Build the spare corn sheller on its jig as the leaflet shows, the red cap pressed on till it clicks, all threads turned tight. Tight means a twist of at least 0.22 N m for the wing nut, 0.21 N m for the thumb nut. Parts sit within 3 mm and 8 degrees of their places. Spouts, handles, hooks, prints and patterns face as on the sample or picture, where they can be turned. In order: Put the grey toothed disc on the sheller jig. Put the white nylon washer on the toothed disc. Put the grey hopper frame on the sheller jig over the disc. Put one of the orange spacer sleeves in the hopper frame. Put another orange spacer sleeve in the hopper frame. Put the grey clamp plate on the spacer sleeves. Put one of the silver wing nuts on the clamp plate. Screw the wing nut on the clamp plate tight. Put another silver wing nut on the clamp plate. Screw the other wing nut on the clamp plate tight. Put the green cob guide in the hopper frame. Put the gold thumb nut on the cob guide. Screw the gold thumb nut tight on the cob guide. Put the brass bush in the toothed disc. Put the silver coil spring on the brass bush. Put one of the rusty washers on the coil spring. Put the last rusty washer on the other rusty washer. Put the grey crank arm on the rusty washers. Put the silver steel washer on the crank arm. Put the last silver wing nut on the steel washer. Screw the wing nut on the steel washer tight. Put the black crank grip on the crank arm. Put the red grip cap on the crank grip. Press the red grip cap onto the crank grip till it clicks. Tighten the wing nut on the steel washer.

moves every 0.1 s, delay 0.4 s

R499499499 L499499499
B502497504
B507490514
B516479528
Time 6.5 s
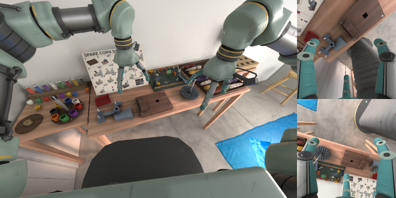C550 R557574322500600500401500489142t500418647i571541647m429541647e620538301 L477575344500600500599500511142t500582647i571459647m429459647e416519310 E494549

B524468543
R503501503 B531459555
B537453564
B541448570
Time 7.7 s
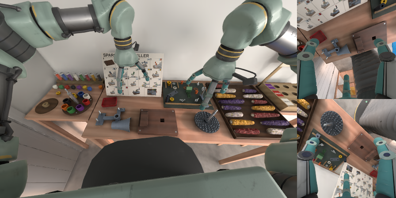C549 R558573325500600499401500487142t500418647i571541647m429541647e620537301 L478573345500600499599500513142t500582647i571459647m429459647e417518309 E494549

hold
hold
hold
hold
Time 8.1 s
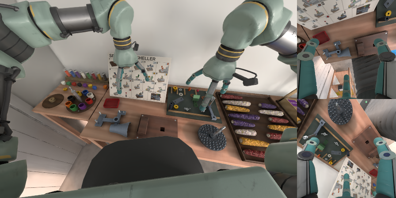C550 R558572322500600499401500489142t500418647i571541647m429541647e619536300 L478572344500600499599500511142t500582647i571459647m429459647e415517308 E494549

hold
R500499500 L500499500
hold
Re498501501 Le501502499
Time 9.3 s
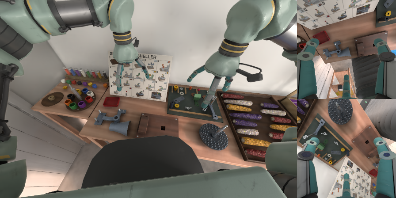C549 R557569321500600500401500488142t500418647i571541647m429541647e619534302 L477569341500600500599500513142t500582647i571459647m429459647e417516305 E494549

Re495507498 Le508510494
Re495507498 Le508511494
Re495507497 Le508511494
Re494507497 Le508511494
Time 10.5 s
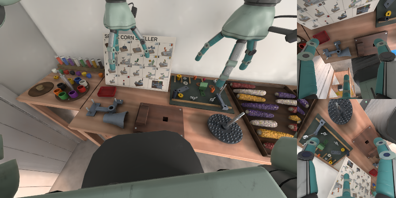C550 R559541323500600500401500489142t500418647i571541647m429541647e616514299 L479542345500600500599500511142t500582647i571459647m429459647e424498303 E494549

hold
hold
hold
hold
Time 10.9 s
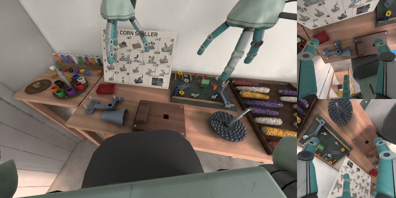C550 R558540322500600500401500489142t500418647i571541647m429541647e614513297 L478540343500600500599500511142t500582647i571459647m429459647e425498300 E494549

hold
E492499
E471496
E447492
E434490
E443492
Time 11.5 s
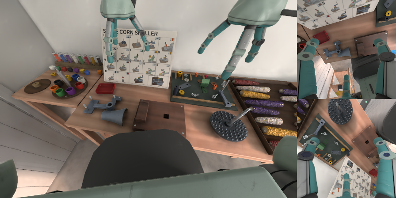C550 R558539322500600500401500489142t500418647i571541647m429541647e614513297 L478539344500600500599500511142t500582647i571459647m429459647e426498300 E494549

hold
hold
hold
hold
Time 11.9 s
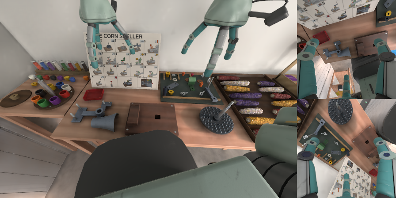C549 R549539327500600500402500478142t500418647i571541647m429541647e607513308 L467540339500600500597500522142t500582647i571459647m429459647e420498290 E485548

hold
hold
Rt500501500i499500500m501500500 L499500497t500499500i499501500m501501500
R502500498t500509500i492496500m508496500 L494504493500501500500t500491500i492505500m508505500
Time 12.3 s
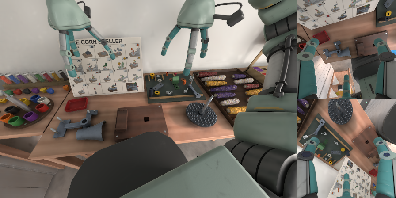C548 R528538332500600500407500463142t500418647i571541647m429541647e589512323 L445538331500600500593500538142t500582647i571459647m429459647e407497274 E478547

R504502497t500512500i490494500m510494500 L487511488500502500500t500488500i490506500m510506500
R506503496t500511500i491494500m509494500e508502496 L478520482500504500500t500489500i490505500m510505500
R507504495t500507499i491495499m509495499e510501494 L470527476500505500500t500492500i490505500m509505500
R509505494t500506500i491495500m509495500e512502493 L465533472500506500500t500494500i490505500m510505500
R511506493t500505500i491495500m509495500e513503493 L461536468500507500500t500495500i491506500m509506500
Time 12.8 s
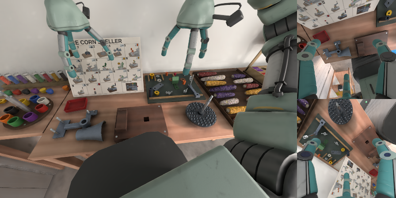C548 R527538332500600500407500462141t500421647i568540647m432539647e588512323 L444539330500600500593500538141t500579647i568461647m432461647e406497274 E478547

R513508493t500506500i490494500m510494500e515505493 L460538467500507500500t500494500i491506500m509506500
R514509492t500507500i490494500m510494500e516507493 L460538467500507500500t500493500i490506500m510506500
R516510492500500501500t500508500i490494500m510494500 L460538467500507500500t500492500i490506500m510505500
R517510492t500508500i490494500m510494500 L460538467500507500500t500492500i490506500m510505500
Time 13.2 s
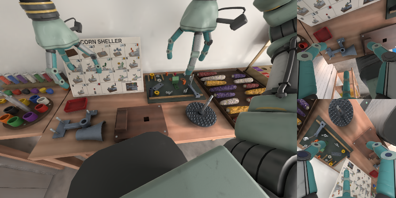C548 R530540331500600500407500462111t500435647i554531647m446531647e591512321 L434548322500600500595500532109t500565647i553469647m447469647e394502269 E478547

R519510491t500508500i490494500m510494500 L463536469500507500500t500492500i490506500m510506500
R519511491t500508500i490494500m510494500 L468532473500506500500t500492500i489506500m510506500
R519512490t500509500i489494500m511494500 L477527481500504500500t500491500i490505500m510506500
R520512491499500500500t500512500i490494500m510494500 L487522489t500488500i495503500m505503500
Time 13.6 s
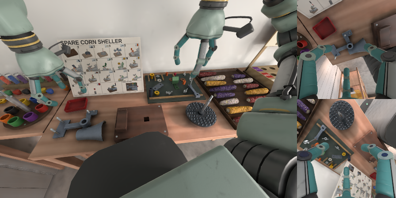C548 R536543329499600500407499462086t500444647i542524647m458524647e597514319 L421562312500600500597500524085t500556647i542476647m458476647e379510259 E478547

R520512491t500512500i495497500m505497500 L495514495500501500500t500488500i497502500m504502500
R520512492t500512500i496498500m504498500 Lt500494499i498501499m502501499
R520512491t500503499i498499499m502499499 Lt500494498i490506497m510506497
R520511491t500506498i490494496m510494496 L500499499t500496500i499500500m501501500
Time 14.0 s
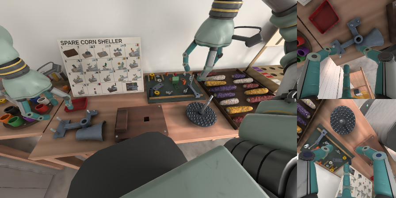C548 R541547326499600500407499462064t500453647i531518647m469518647e604519316 L411572304500600500598500518063t500547647i531482647m468482647e369519249 E478547

R520511490500500501500t500504500i499500500m501500500 Lt500494499i494503498m506504498
R519511491i502501501m498501501 Lt500487497i487507495m513507495
R518511491t500503501 Lt500499501i504498501m497498501
R517511492t500505499i494496498m506496498
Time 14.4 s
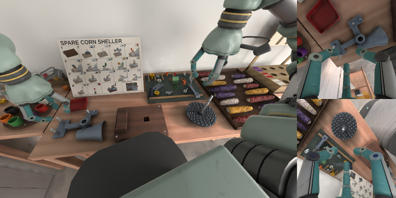C548 R549552324499600499407498462044t500466646i524514646m476514646e610524312 L410576303500600500598500517044t500534646i524486645m476486645e367521247 E478547

R516510492t500501500i501500500m499500500 Lt500506502
R514509493 Li504498501
R512508494
R509508495
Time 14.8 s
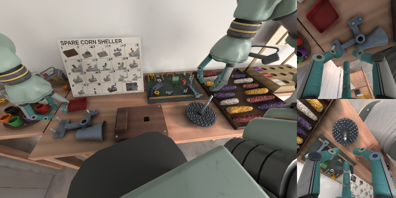C548 R554555321498600499407498462040t500471647i523514646m477514646e616529307 L410576303500600500598500517028t500526645i518490644m482490643e367521248 E478547

R506507496
R503507497
R502506498
R501505499
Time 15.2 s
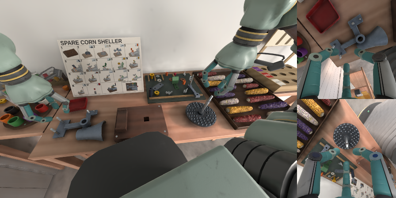C548 R560559319498600499407497462039t500472646i524513646m476513646e620533303 L410576303500600500598500517046t500532647i527484647m473485647e367521248 E478547

R500503499
hold
hold
hold
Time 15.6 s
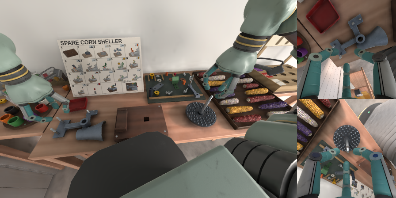C548 R561562318498600499407498462040t500472646i524514646m476514646e622536302 L410576303500600500598500517046t500532647i527484647m473485647e367521248 E478547

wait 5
R499497498 L499498497
R499497497
hold
R500498498
hold
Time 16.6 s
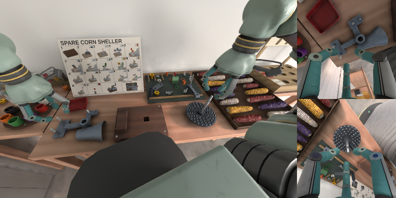C548 R561563319498600499407498462040t500472646i524514646m476514646e622536301 L410576303500600500598500517046t500532647i527484647m473485647e367521248 E478547

hold
hold
hold
hold
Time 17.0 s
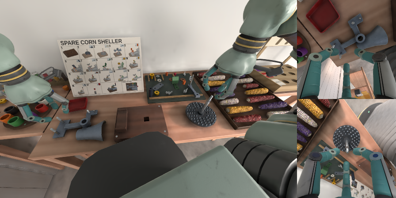C548 R561562318498600499407498462040t500472646i524514646m476514646e622536302 L410575303500600500598500517046t500532647i527484647m473485647e367521247 E478547

hold
R498505497496500499500
R496513496494500498500
R496522496494500498500
R497527497
R499530498
R500531499
R500529499500500500500
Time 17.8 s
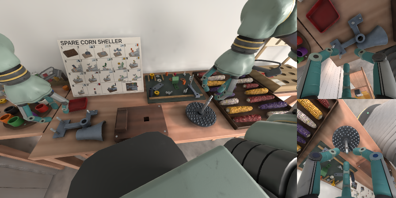C548 R561564318499600495407497462040t500472646i524514646m476514646e621536302 L410575303500600500598500517046t500532647i527484647m473485647e367521247 E478547

R500525499
R500516499
hold
hold
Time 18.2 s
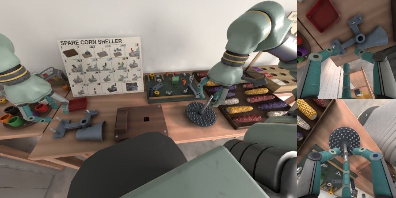C548 R560574317500600493407497462040t500472646i524514646m476514646e623540301 L410576303500600500598500517046t500532647i527484647m473485647e367521247 E478547

hold
Rt500504500i497499500m503499500
Rt500505500i496498500m504498500
Rt500505500
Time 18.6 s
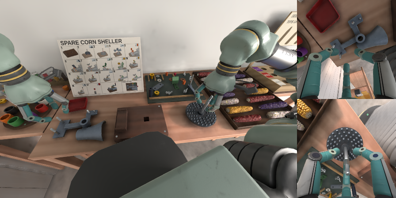C548 R560581317500600492407497462040t500472646i524514646m476514646e624543300 L410576303500600500598500517046t500532647i527484647m473485647e367521247 E478547

Rt500505500i496498500m504498500
Rt500505500i496498500m504498500
Rt500505500i496498500m504498500
Rt500505500i496498500m504498500
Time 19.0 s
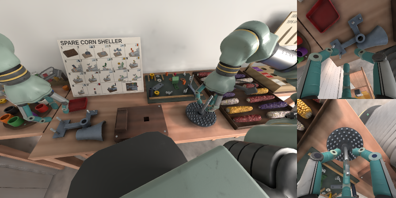C548 R560581317500600492407497462033t500476646i521512646m479512646e624543300 L410576303500600500598500517046t500532647i527484647m473485647e367521247 E478547

Rt500505500i496498500m504498500
Rt500505500i496498500m504498500
Rt500505500i496497500m504497500
Rt500503500i496497500m504497500
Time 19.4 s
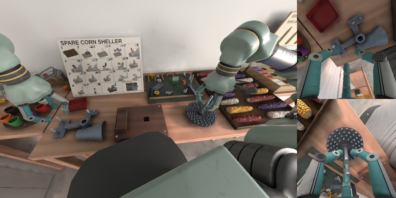C548 R560581317500600492407497462024t500481646i518510646m482510646e624543300 L410576303500600500598500517046t500532647i527484647m473485647e367521247 E478547

Rt500499500i496497500m504497500
Ri496498500m504498500
Rt500502499i499500499m501499499
Rt500511495i489494493m512494493
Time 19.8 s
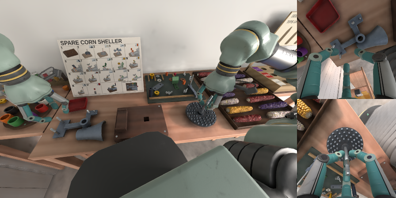C548 R560581317500600492407497462014t500487647i513508647m487508647e624543300 L410576303500600500598500517046t500532647i527484647m473485647e367521247 E478547

Rt500519490i479488485m522488485
Rt500521488i476487482m524486482
Rt500516491i481489486m520488486
Ri481489487
hold
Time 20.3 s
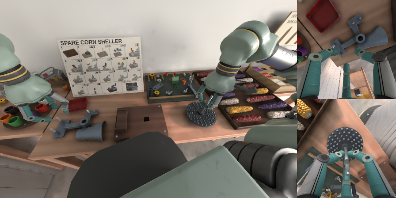C548 R560581317500600492407497462008t500487647i510506646m489506647e624543300 L410576303500600500598500517046t500532647i527484647m473485647e367521247 E478547

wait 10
R499489499
R498479500m520489486
R492468501500499500500t500517490i479489485m521489485
R484462502t500519489i477487483m524487483
R469462505500498500500t500521487i474486480m526486480e476469528
R456470508500498500500t500522486i473485479m527485478
R445480511500497500500
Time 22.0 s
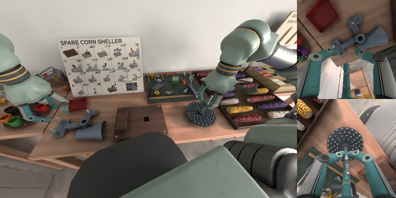C548 R560581317500600492407497462007t500489646i509506646m490506646e623543300 L410575303500600500598500517046t500532647i527484647m473485647e367521247 E478547

R439488513500496500500i474485479
R436493514499496501500
R436493513499496501500
R441494512500496501500
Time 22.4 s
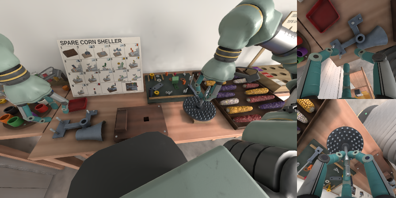C548 R552569319500600492408497461006t500489646i509506646m491506646e616534308 L410575303500600500598500517046t500532647i527484647m473485647e366521247 E478547

R448495510500496501500
R463500506
R479505503
R492504500
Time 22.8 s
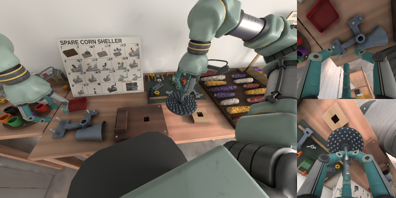C548 R534567323501600492410497457006t500489646i509506646m491506646e599527323 L410575302500600500598500517046t500532647i527484647m473485647e367521247 E478547

hold
hold
R500495499
hold
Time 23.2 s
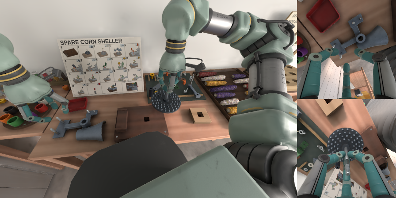C548 R518568327501600491412496454006t500489646i509506646m491506646e586525330 L410575302500600500598500517046t500532647i527484647m473485647e367521247 E478547

hold
hold
hold
hold
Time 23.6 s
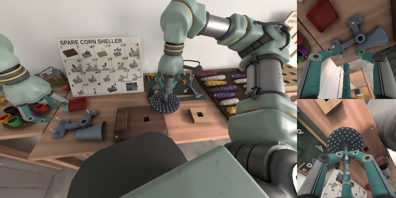C548 R517570327500600491412496454006t500489646i509506646m491506646e585526331 L410575302500600500598500517046t500532647i527484647m473485647e367521247 E478547

hold
R492495492
R482495484
R470495474
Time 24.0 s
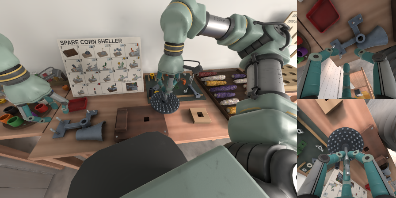C548 R517570327500600491412496454006t500489646i509506646m491506646e585526331 L410575302500600500598500517046t500532647i527484647m473485647e367521247 E478547

R462495468
R458495464e450494515
R458495464501500500500e449494514
R465498468e454495510
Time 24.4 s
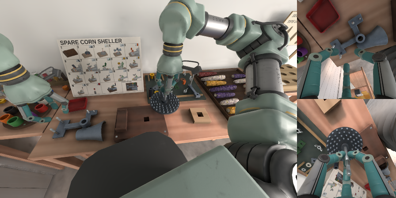C548 R515570326500600491411496454006t500489646i509506646m491506646e583526332 L410575302500600500598500517046t500532647i527484647m473485647e367521247 E478547

R473501475e463500508
R485506485e479504505
R494509493e490509504
R499511498e498509503
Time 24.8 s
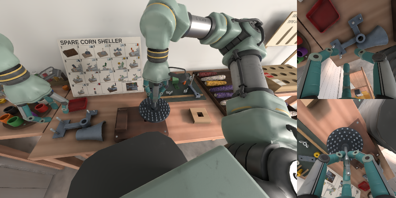C548 R502570315501600492412497453006t500489646i509506646m491506646e568524337 L410575302500600500598500517046t500532647i527484647m473485647e367521247 E478547

R501509499e499508502
R501504499e501504501
R501500499e502503501
Re501501500
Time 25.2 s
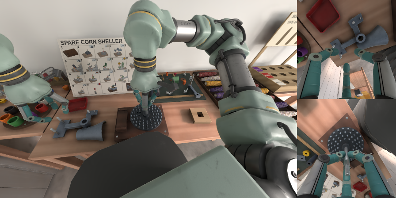C548 R495573309501600492412497453006t500489646i509506646m491506646e559526339 L410576302500600500598500517046t500532647i527484647m473485647e367521247 E478547

hold
hold
hold
Rt500522486i474486480
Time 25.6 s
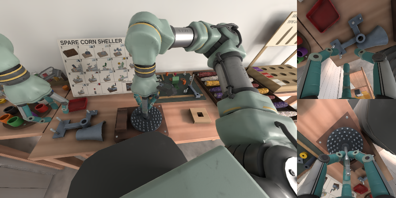C548 R495576309500600492412497453006t500489646i509506646m491506646e558528340 L410576302500600500598500517046t500532647i527484647m473485647e367521247 E478547

hold
R500499499500502500500
R500502499500503500500
R500502499500503500500
hold
R501497499
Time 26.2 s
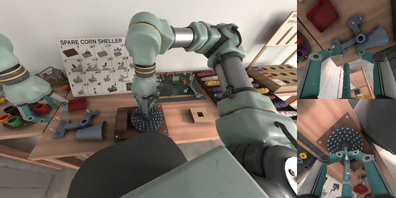C548 R495576309500600492412497453006t500489646i509506646m491506646e558528340 L410575302500600500598500517046t500532647i527484647m473485647e367521247 E478547

hold
hold
hold
R499499498t500515491i481490487m520490487
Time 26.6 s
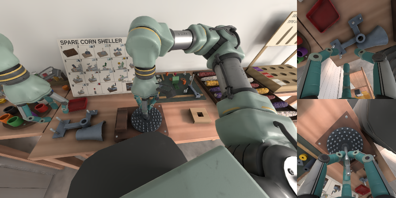C548 R495578309500600492410497456006t500489646i509506646m491506646e558529340 L410575302500600500598500517046t500532647i527484647m473485647e367521247 E478547

Rt500499501i496498498m505498498
Rt500468507i520512506m480512506
R500499499t500439504i551529505m454526506
Rt500440498i558533500m441533499
Rt500467495m457524494
Rt500484495i520511493
